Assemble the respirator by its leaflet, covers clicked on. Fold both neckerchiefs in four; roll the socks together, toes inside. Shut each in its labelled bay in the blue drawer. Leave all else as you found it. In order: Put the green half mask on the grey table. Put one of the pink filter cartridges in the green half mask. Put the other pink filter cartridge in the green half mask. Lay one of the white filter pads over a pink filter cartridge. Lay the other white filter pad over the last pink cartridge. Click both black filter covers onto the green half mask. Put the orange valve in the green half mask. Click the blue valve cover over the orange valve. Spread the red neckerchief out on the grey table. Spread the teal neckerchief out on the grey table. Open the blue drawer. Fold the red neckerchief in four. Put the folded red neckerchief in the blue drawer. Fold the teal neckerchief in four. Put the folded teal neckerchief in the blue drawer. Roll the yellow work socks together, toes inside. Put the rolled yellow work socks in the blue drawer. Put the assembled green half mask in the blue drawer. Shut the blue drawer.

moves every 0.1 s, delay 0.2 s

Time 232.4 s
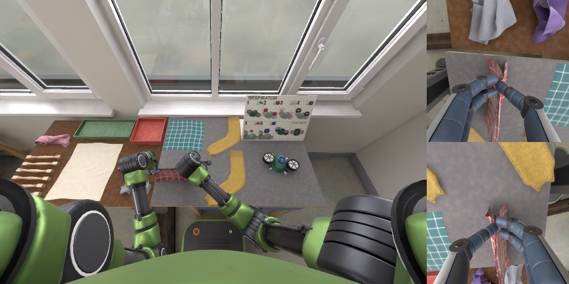C557 R477687328500600500497500400000t500492645i512506646m488507647e541654257 L424688329500600500503500600000t500505645i512492647m488494647e449655233 E500557

R500487500 L500486499
R500489500 L501490499
R501493499 L501493500
hold
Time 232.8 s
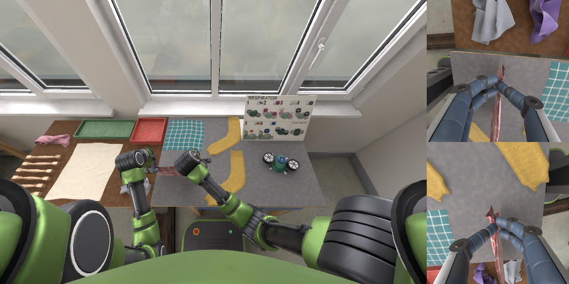C557 R477683328500600500497500400000t500492645i512506646m488507647e539654258 L424683329500600499503501600000t500505645i512492647m488494647e448655234 E500557

hold
hold
hold
hold
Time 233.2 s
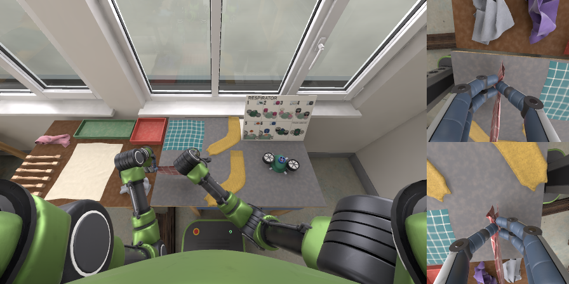C557 R477682328500600500497500400000t500492645i512506646m488507647e539654258 L424682330500600499503501600000t500505645i512492647m488494647e448655235 E500557

hold
hold
hold
hold
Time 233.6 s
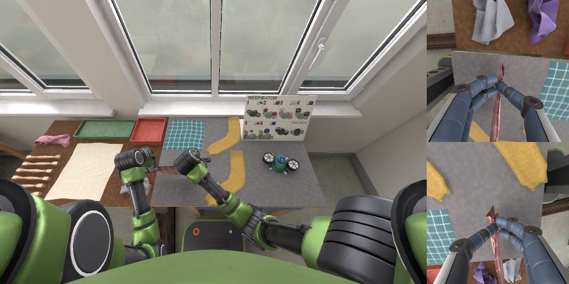C557 R477682328500600500497500400000t500492645i512506646m488507647e539654258 L424682330500600499503501600000t500505645i512492647m488494647e448655235 E500557

hold
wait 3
L500500499500501500500
R500500497499503501500 L500500501500503501500
R500500494498505502500 L500499505499506501500
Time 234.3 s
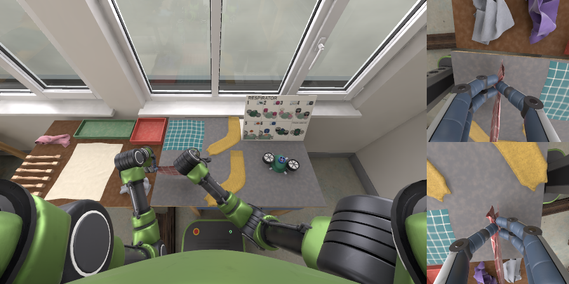C557 R477682328500600500497500400000t500492645i512506646m488507647e539654258 L424682330500600499503501600000t500505645i512492647m488494647e448655235 E500557

R499500491497508503500 L500499509498509502500
R498500489495510503500 L500499511497512503500
R497500488494512504500 L500500513496514503500
R496500487494513504500 L501500513496515503500
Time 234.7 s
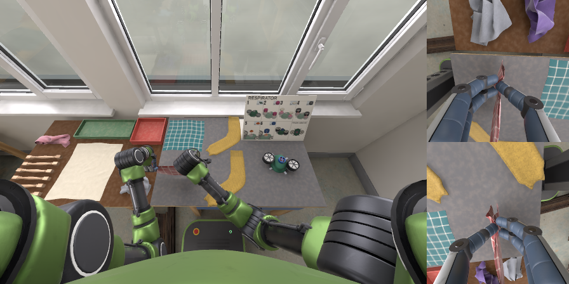C557 R477682326498600497490497401000t500492645i512505646m488507647e539654258 L424682332499600498510502599000t500505645i512492647m488494647e447656239 E500557

R496500486494513504500 L502500514496515504500
R495500486494513504500 L502499514496515504500
R494500486494514504500 L503499513496515504500
R493500487494514505500 L504499513496515503500
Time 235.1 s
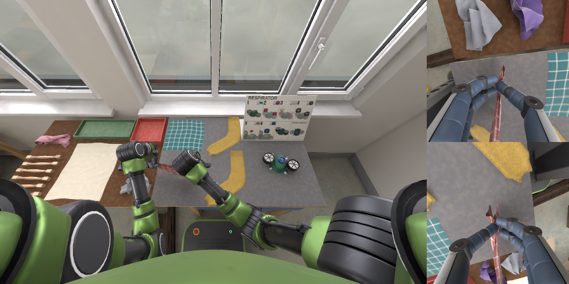C557 R475682322492599491476490404000t500492645i512505646m488507647e538653258 L424683336494600493527508596000t500505645i512492647m488494647e445656246 E500557

R493500487494514505500 L504500513496515503500
R493500487494513505500 L505500513497515503500
R492500488494513504500 L505500513497516504500
R492501488494513504500 L506500512496516504500
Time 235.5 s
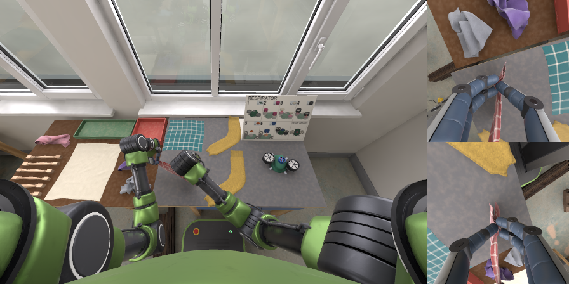C557 R472683317485598486461481410000t500492645i512505646m488507647e538653258 L425683341488599490543514589000t500505645i512492647m488494647e443656253 E500557

R491501488493513504500 L507499512496515503500
R490501489494514504500 L508500511496515503500
R490500489494514505500 L508500511496515503500
R490500489494514505500 L508500510496515504500
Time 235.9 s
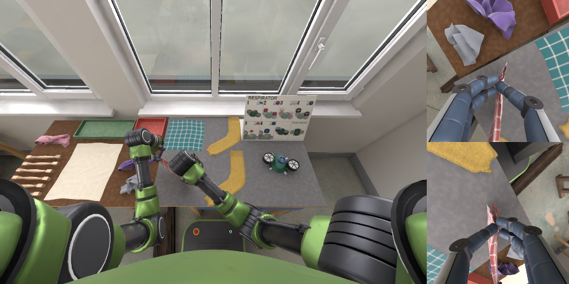C557 R469683313478596482449473418000t500492645i512505646m488507647e537653259 L427683345482598489558520579000t500505645i512492647m488494647e442655259 E500557

R489500489494513505500 L508499510496515504500
R489500490494513504500 L509500509496515503500
R488500491494513504500 L510500509496516503500
R488500491493513504500 L510500508496516503500
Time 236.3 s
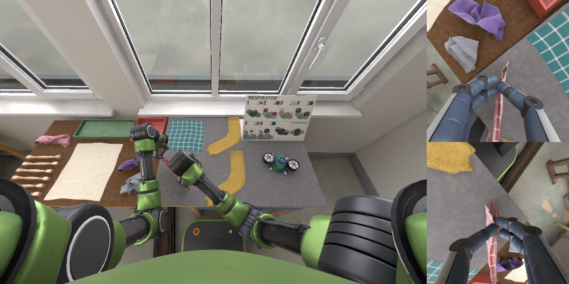C557 R464683310469593480438464430000t500492645i512505646m488507647e536653259 L429683349476596488570526566000t500505645i512492647m488494647e442654264 E500557

R487501491493513505500 L510499508496515503500
R487500492494513505500 L511500508496515503500
R486500493494513505500 L511500507496515504500
R486500493494513505500 L511500506497515504500
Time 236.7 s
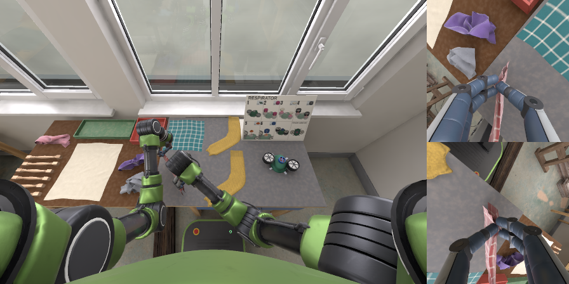C557 R460684307461590478430456443000t500492645i512505646m488507647e535652260 L432683352470595488580532551000t500505645i512493647m488494647e443653269 E500557

R486501493494514505500 L511500505496515504500
R486501494494514504500 L512500505496515503500
R487500495494512504500 L511499504496514503500
R488500496495511504500 L510500503497513503500
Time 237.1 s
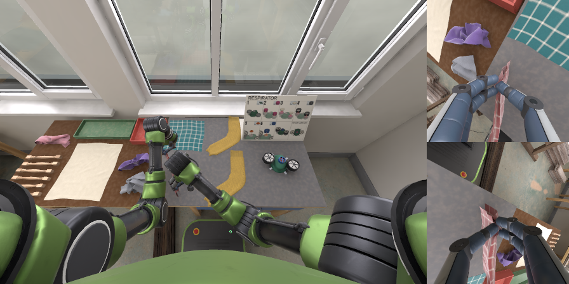C557 R454684305453586479425449458000t500492645i512505646m488507647e534652260 L435684354463592489586538534000t500505645i512493647m488494647e444652272 E500557

R491500497496509503500 L508499502498510502500
R493500497497507502500 L506499501498507501500
L504499500499504501500
R498499498499502501500
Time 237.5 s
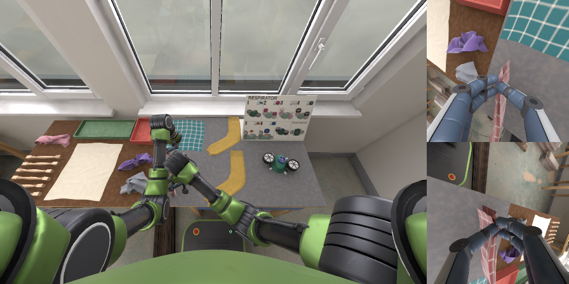C557 R450684304447583481423444471000t500492645i512505646m488507647e533652261 L438684355459591492589541520000t500505645i512493647m488494647e445651274 E500557

hold
hold
hold
hold
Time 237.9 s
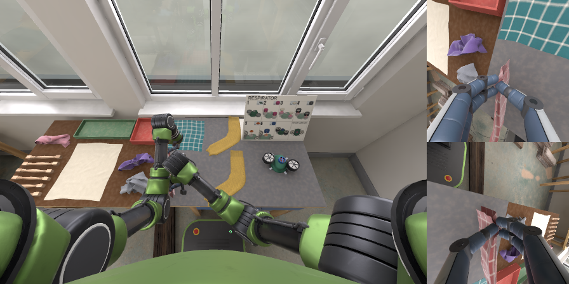C557 R449684304446582481422443474000t500492645i512505646m488507647e533652261 L439684356459591492589542518000t500505645i512493647m488494647e445651274 E500557

hold
hold
hold
hold
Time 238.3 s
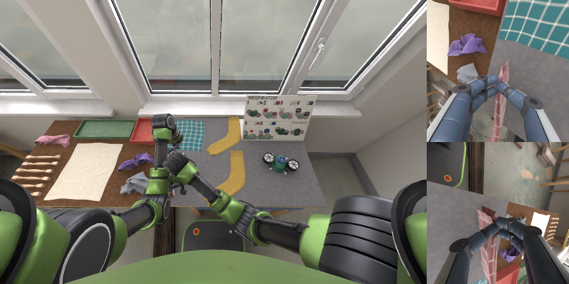C557 R449684304446582481422443474000t500492645i512505646m488507647e533652261 L439684356459591492589542518000t500505645i512493647m488494647e445651274 E500557

R503503499 L503502500
R506506500 L505506501
R508510501 L508509501
R510512501 L510512501
R512513501 L513513502
R514514502 L514514502
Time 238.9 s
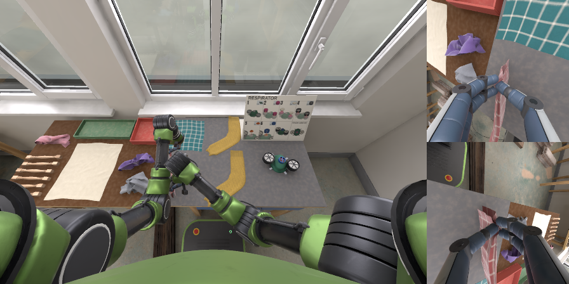C557 R451687305446582481422443474000t500492645i512505646m488507647e535652260 L441687356459591492589542518000t500505645i512493647m488494647e446651274 E500557

R515513502 L515513502
R516514502 L515513502
R515513502 L516512502
R515513502 L516512502
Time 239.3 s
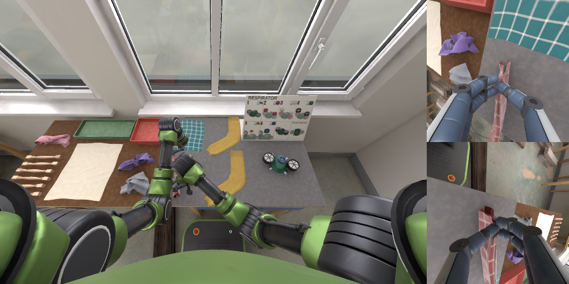C557 R456692306446582481423443474000t500492645i512505646m488507647e538653258 L446692357458591492589542518000t500505645i512493647m488494647e447651274 E500557

R516512502 L516512502
R516512502 L516512502
R517511502 L516511503
R517511503 L517511503
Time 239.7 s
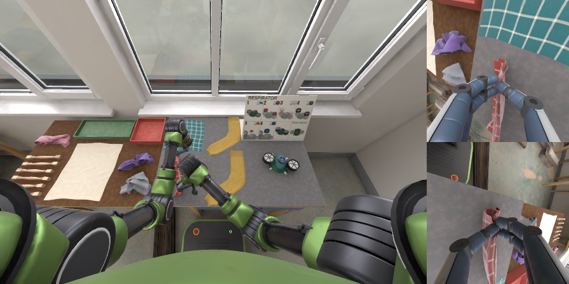C557 R461696307446582481423443474000t500492645i512505646m488507647e542654256 L451696358458591492589542518000t500505645i512493647m488494647e448651275 E500557

R517511503 L517510503
R517511502 L517511502
R517511502 L517510502
R517511502 L517511502
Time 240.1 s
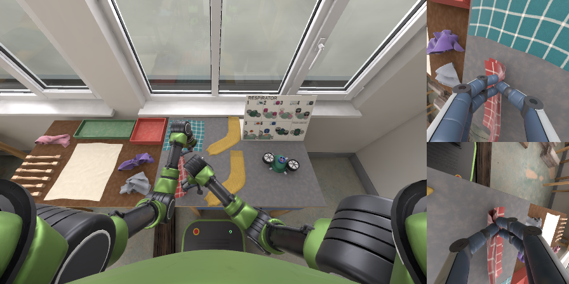C557 R466700308446582481423443474000t500492645i512505646m488507647e545655254 L456700359458591492589542518000t500505645i512493647m488494647e450651276 E500557

R516511502 L516510503
R517512503 L516511503
R517511503 L516511503
R517511503 L517511502
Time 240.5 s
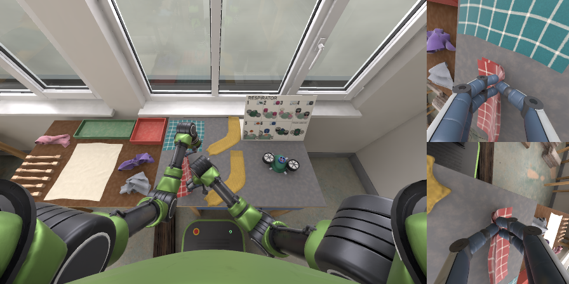C557 R472704309446582481423442474000t500492645i512505646m488507647e548655252 L462704360458591492589542518000t500505645i512493647m488494647e451650277 E500557

R516511502 L517511502
R516511501 L517510502
R515510502 L515509502
R514509502 L514508502
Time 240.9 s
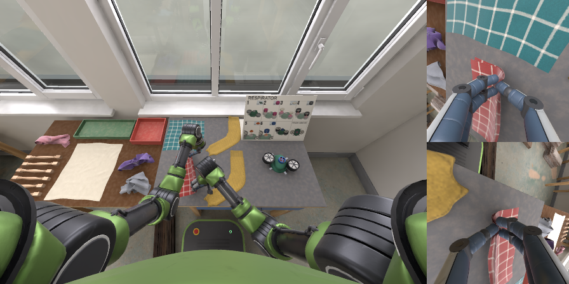C557 R478708310446582481423442474000t500492645i512505646m488507647e550656250 L467708361458591492589543518000t500505645i512493647m488494647e453649279 E500557

R511507501 L511507502
R509506501 L508505501
L505503500
hold
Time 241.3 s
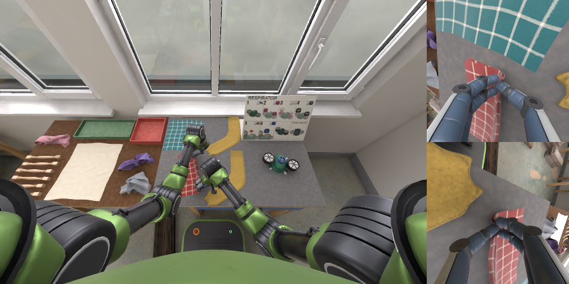C557 R482711311446582481423442474000t500492645i512505646m488507647e552656249 L471711362458591492589543518000t500505645i512493647m488494647e455648280 E500557

hold
hold
R503500499 L503500499
R507500498 L507500499
R512501498 L512501498
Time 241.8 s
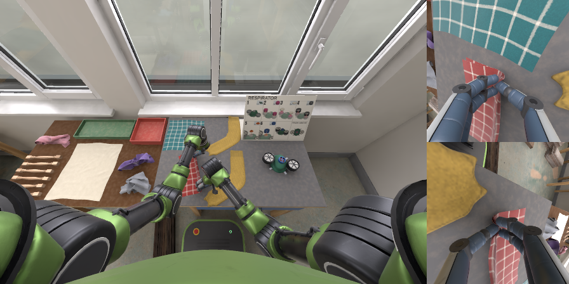C557 R482711311446582481422443474000t500492645i512505646m488507647e552656248 L472711362459591492589542518000t500505645i512493647m488494647e455648281 E500557

R515501497 L515501498
R514502497 L514501498
R511501498 L511501498
hold
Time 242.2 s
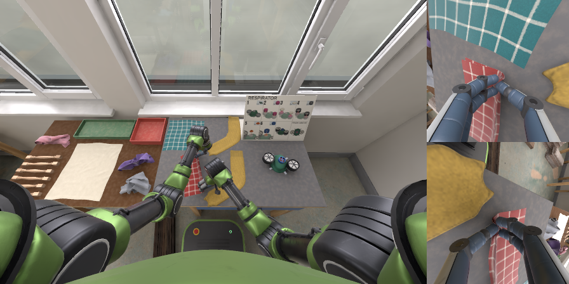C557 R487712310446582481423443474000t500492645i512505646m488507647e554656246 L477712362458591492589542518000t500505645i512493647m488494647e457648281 E500557

hold
hold
R500500499
hold
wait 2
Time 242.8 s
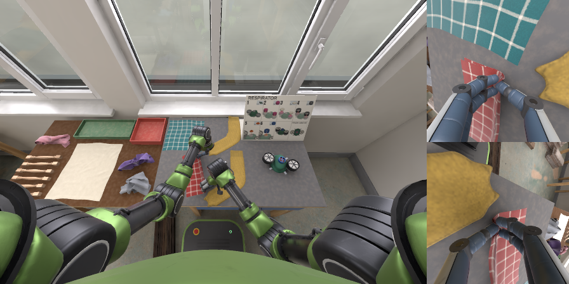C557 R488712310446582481422443474000t500492645i512505646m488507647e554656245 L478712362458591492589542518000t500505645i512493647m488494647e457648281 E500557

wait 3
R500499499t500517491i500487493m500485493 L499499499t500482490i500514493m500514493
Rt500506496i500497497m500495497 Lt500495496i500504497m500504497
R500498499t500493500i500509500m500507499 L499498499t500510499i500493499m500492499
Rt500488501i500513501m500511500 Lt500515500i500489500m500488500
R500498499t500486502i500514501m500513501 L500498499t500516502i500488501m500487501
Rt500492501i500508501m500507501 Lt500509501i500493501m500492501
R503499500t500497500i500503500 L503498500t500503500m500497500
